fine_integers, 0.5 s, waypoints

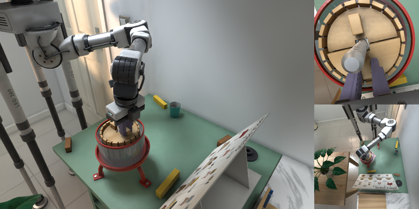R 672 -113 208, -16 5 -99, 25 97 1, 15. Base. Camera 1012 -516 646, -40 73 -55, 88 47 -2
67190,-11282,20802,-3730,-29512,-406,1510,0,0,0

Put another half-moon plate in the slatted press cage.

67196,-11301,19767,-3729,-29514,-393,2710,0,1,0
